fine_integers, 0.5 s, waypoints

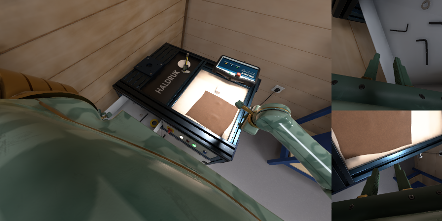R 479 -149 1022, 42 0 -91, 91 -2 42, 33. L 116 519 911, 43 44 -79, -52 -59 -62, 31. Base. Head 34 60. Camera 79 38 1519, 41 28 -87, 57 -82 0
47851,-14871,102198,19960,19670,4488,3291,11556,51873,91097,-23405,9008,-3438,3072,0,0,0,6019,10504

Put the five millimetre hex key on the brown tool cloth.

47883,-14905,102240,19963,19666,4492,3291,10039,49447,89620,-28642,6292,-1421,3072,18,-15,-1,6014,10502
